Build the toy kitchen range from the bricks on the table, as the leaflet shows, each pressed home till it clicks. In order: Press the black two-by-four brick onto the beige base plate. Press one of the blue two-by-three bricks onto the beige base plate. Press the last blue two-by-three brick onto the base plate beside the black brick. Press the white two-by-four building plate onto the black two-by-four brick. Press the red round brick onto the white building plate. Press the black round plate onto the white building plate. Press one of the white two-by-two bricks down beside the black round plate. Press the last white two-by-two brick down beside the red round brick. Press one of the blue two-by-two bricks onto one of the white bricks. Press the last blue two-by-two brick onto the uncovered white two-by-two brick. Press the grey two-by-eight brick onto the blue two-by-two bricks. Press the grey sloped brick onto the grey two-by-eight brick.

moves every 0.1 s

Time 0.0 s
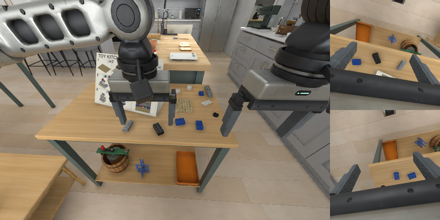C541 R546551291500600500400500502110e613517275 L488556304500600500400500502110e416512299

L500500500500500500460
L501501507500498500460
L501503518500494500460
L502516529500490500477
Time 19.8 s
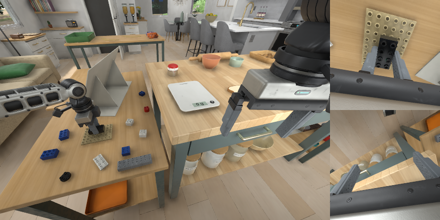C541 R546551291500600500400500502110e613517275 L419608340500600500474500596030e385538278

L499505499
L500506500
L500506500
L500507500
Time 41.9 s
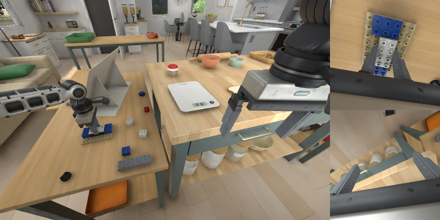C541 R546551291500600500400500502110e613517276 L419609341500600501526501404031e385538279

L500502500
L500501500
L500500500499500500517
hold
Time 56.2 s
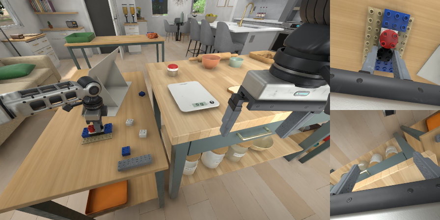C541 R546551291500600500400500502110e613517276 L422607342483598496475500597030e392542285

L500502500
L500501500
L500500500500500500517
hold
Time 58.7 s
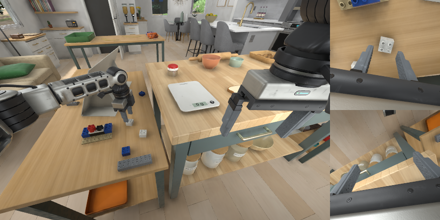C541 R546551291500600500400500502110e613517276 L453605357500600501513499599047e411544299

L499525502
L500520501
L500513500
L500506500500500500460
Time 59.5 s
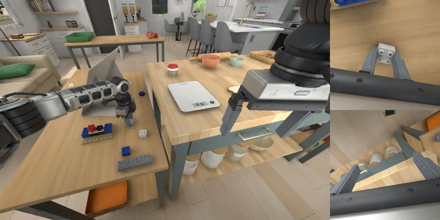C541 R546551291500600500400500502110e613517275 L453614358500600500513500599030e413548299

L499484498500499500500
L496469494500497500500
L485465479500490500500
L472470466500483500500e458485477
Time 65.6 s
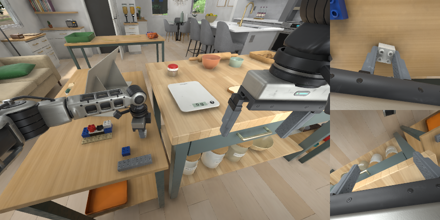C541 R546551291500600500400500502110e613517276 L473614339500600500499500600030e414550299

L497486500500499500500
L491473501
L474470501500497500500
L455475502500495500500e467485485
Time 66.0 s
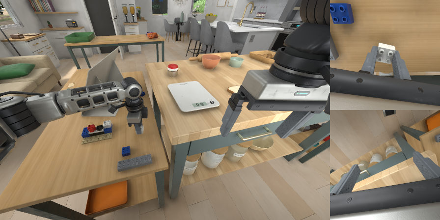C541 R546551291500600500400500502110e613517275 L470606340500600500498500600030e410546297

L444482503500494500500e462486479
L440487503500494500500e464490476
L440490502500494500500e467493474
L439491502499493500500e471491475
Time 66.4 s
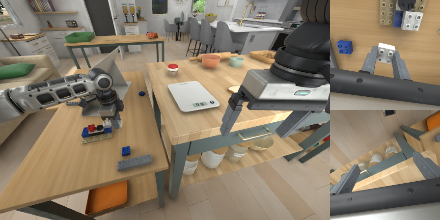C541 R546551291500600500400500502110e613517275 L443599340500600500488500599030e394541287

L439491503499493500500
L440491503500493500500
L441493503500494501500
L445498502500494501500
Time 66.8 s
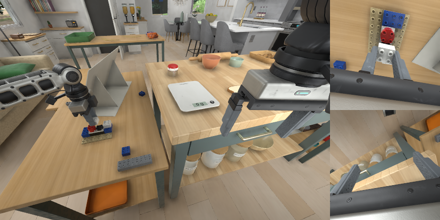C541 R546551291500600500400500502110e613517275 L417595342500600500478500598030e385538277

L461507501500496500500
L478513501500498500500
L491511501500499501500
hold
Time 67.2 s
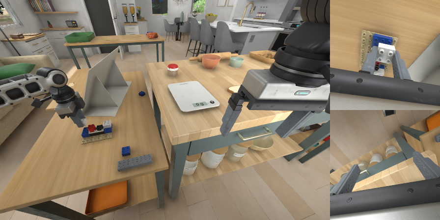C541 R546551291500600500400500502110e613517275 L406598342500600499474501597030e383539274

hold
hold
L500508500
L499515499
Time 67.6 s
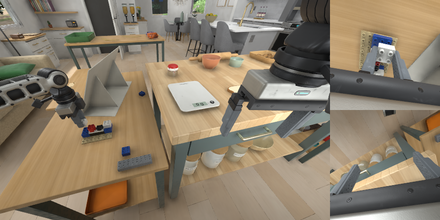C541 R546551291500600500400500502110e613517275 L406600342500600500474500597030e383540274

L499517499
L500512500
L500508500
L500505500
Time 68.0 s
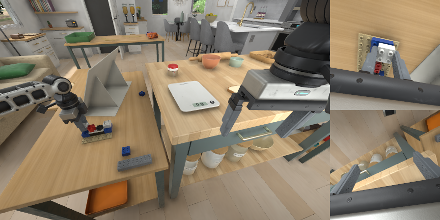C541 R546551291500600500400500502110e613517275 L406605342500600500474500597030e383542274

L500503500
L501501500
L501501500
L501502500
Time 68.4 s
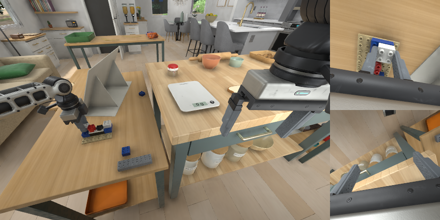C541 R546551291500600500400500502110e613517275 L406606342500600500474500597030e383542274

L500504500
L500507500
L500509500500500500500
L500511500
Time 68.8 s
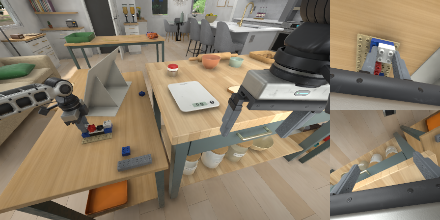C541 R546551291500600500400500502110e613517276 L406607342500600500474500597030e383542274

hold
hold
hold
L500505500
L500502500
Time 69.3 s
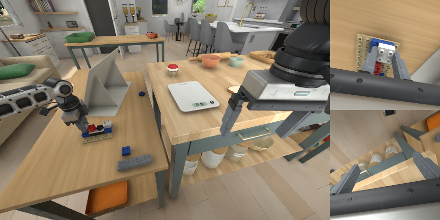C541 R546551291500600500400500502110e613517276 L406607342500600501474499597030e383542274

L500501500
L500500500499500500518
hold
hold
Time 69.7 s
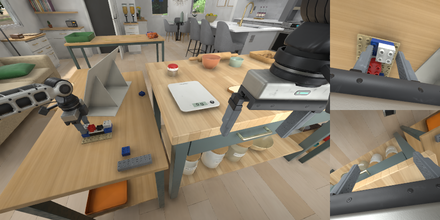C541 R546551291500600500400500502110e613517275 L406607342500600500474500597048e383542274

hold
L500497500
L500483499e498491499
L504470497e497487499
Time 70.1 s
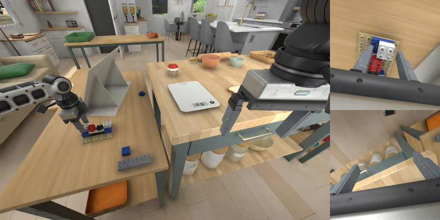C541 R546551291500600500400500502110e613517275 L406603342500600500474500597048e383541274

L522470489e496488496
L543479479
L555491473
L558501471
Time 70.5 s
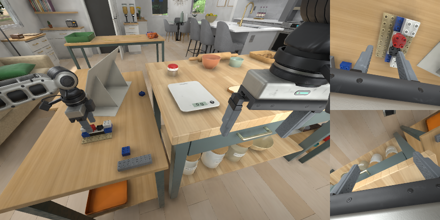C541 R546551291500600500400500502110e613517276 L424595333500600500474500597048e382538274

L559506470500501500500
L559507470
L558508471
L554510473e520507522
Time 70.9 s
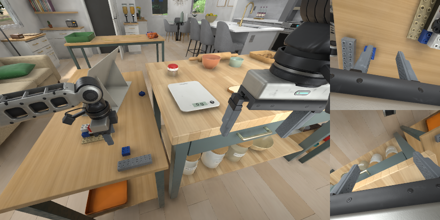C541 R546551291500600500400500502110e613517276 L446598322499600501475499597048e388541280

L541514479
L526515487
L512511494
hold
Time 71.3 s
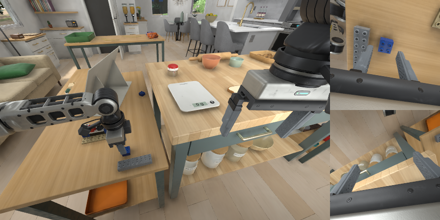C541 R546551291500600500400500502110e613517275 L459603316499600500475500597048e393544286

hold
L500500500
L500502500
L501511501
L500520502500501500500
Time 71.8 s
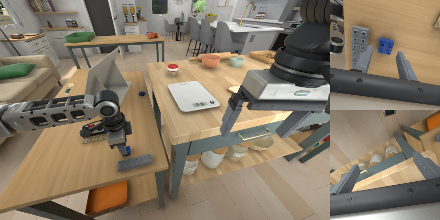C541 R546551291500600500400500502110e613517275 L459606316500600500475500597048e394545286

L500522502
L500520501
L500513500
L500507500500500500460
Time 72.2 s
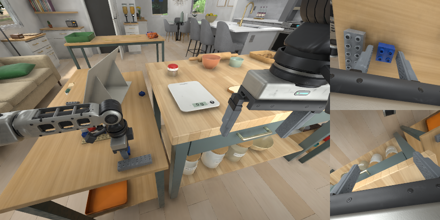C541 R546551291500600500400500502110e613517275 L459613316500600500476500597046e394549285

L500502501500500500460
L500501500500500500469
hold
L500498500
L497485502
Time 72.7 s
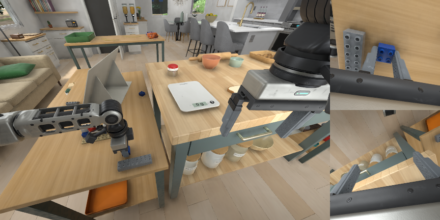C541 R546551291500600500400500502110e613517275 L459614316500600500476500597030e395549285

L490472505
L473469513
L456474522
L446481527
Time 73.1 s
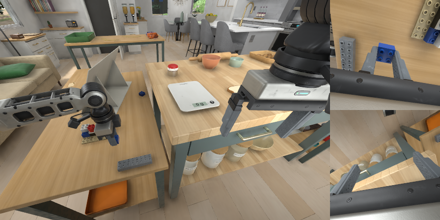C541 R546551291500600500400500502110e613517275 L445601323500600500476500597030e389543281

L443487528500499500500e482488480
L442489528e487488485
L442489528
L444491527
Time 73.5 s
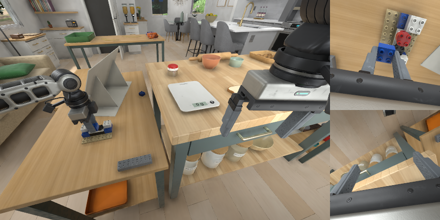C541 R546551291500600500400500502110e613517275 L424597333500600500475500597030e383539274

L448494526
L462504519
L477512511
L490511505
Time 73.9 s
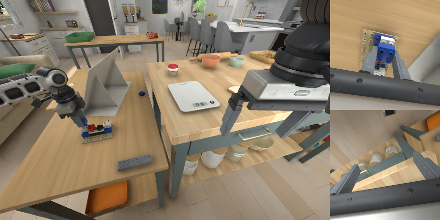C541 R546551291500600500400500502110e613517275 L406598342500600500475500597030e382539274

hold
hold
hold
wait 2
L500503500
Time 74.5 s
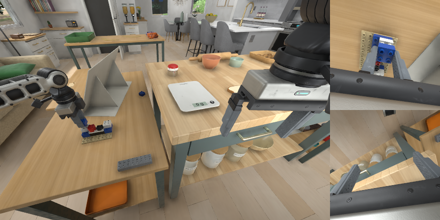C541 R546551291500600500400500502110e613517275 L406599342500600500475500597030e382539274

L500506500
L499507500
L500505500
L500503500
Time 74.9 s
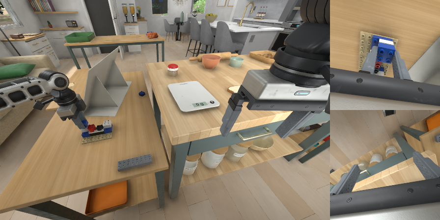C541 R546551291500600500400500502110e613517275 L406601342500600500475500597030e383540274

L501501500
L501501500
L500502500
L500504500
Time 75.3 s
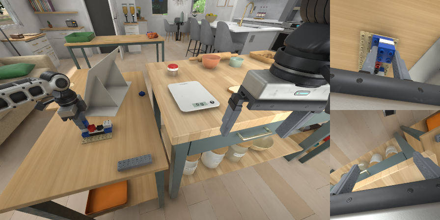C541 R546551291500600500400500502110e613517275 L406602342500600500475500597030e383540274

L500506500
L500509500
L500511500
hold
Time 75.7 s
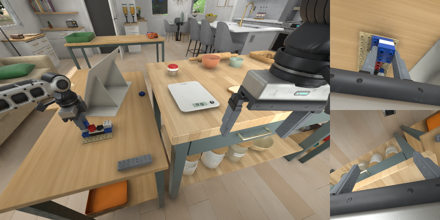C541 R546551291500600500400500502110e613517276 L406603342500600500475500597030e383541274

L500509500
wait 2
L500505500
L500502500
L500501500
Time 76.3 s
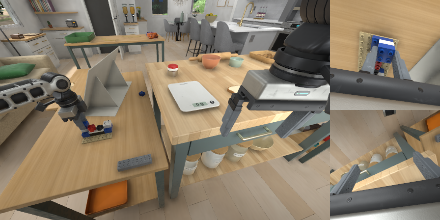C541 R546551291500600500400500502110e613517276 L406602342500600500475500597030e383541274

L500500500500500500518
hold
hold
hold
L500497500
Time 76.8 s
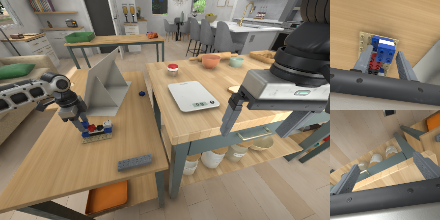C541 R546551291500600500400500502110e613517275 L406602342500600500475500597048e383541274

L500486499
L502472495
L506461483
L510456470e487483481
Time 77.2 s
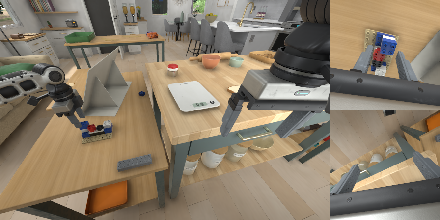C541 R546551291500600500400500502110e613517275 L407592339500600500475499597048e381537271

L512454463
L514455461
L514457461
L512460463
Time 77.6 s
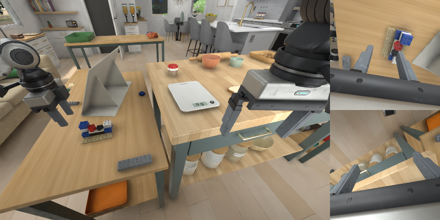C541 R546551291500600500400500502110e613517275 L413573323499600501475499597048e376532262

L509468471
L507477480
L504488489
hold
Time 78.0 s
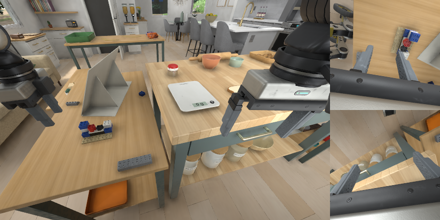C541 R546551291500600500400500502110e613517275 L416563314499600501475499597048e374529259

hold
hold
hold
B499500499
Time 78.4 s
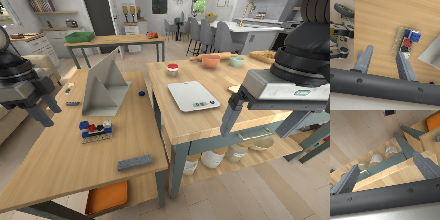C541 R546551291500600500400500502110e613517275 L416563314500600500475500597048e374529259

B494500489
B486500473
L501499500 B476501455
R501500498 L502499500500500500500 B470502443
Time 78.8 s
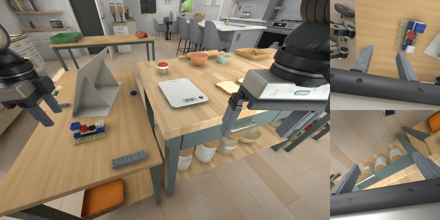C541 R546551291500600500400500502110e613517275 L416563314500600500475500597048e375529258

B467502438
B469501442
B475501453
R500500501 B485501470
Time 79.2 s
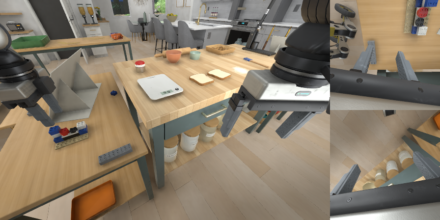C541 R546551291500600500400500502110e613517276 L416562314500600500475500597048e374529259

B497501486
L499501501 B512500487
B529499473
B543498455
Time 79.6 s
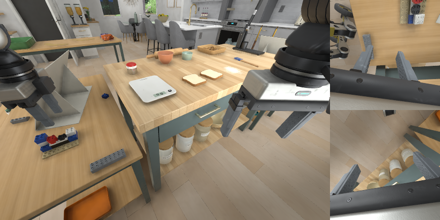C540 R546551291500600501400500502110e614517276 L416562314500600501475499597048e375529260

B551497445
B552497444
B545498451
B532499465
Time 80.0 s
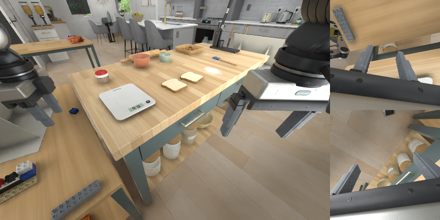C541 R546551291500600500400500502110e613517275 L416563314500600500475500597048e375529258

B515500483
R499499498
L499499497
hold
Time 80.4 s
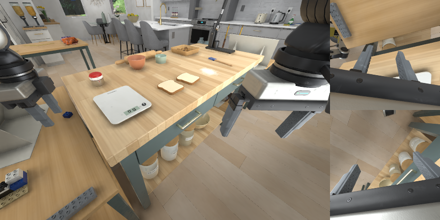C541 R546551291500600500400500502110e613517276 L416563314500600500475500597048e375529259

hold
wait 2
R500501500 L500501500
R500506500e500506500 L500506500e500506500
R500514500e500514500 L500514500e500514500
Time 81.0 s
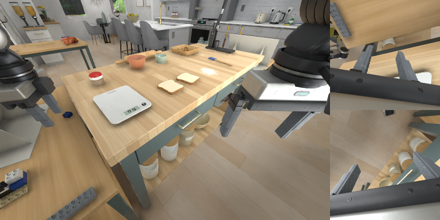C541 R546551291500600500400500502110e613517276 L416563314500600500475500597048e374529259

R500521500e500520500 L500521500e500520500
R500525500e501523500 L500525500e500522499
R500524500e501522500 L500524500e500521499
R500521500e500520500 L500521500e500519499
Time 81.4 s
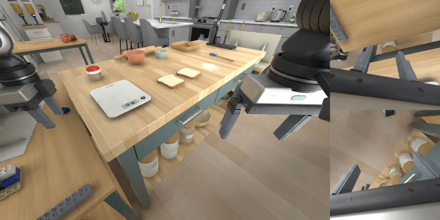C541 R546553291500600500400500502110e614519275 L416564313500600500475500597048e374531258

R500519500e500519500 L500519500e500519500
R500517500e500518500 L500517500e500519500
R500518500e500518500 L500518500e500518500
R500518500e500518500 L500518500e500518500
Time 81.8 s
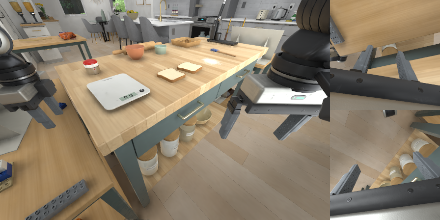C541 R546553291500600500400500502110e614519275 L416564314500600500475500597048e374531258

R500518500e500518500 L500518500e500518500
R500517500e500518500 L500518500e500518500
R500515500e499517500 L500515500e500518501
R500508500e499512500 L500508500e501513502
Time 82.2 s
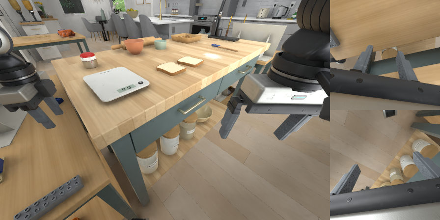C541 R546552291500600500400500502110e613518275 L416564313500600500475500597048e374530258

hold
R500500500
hold
hold
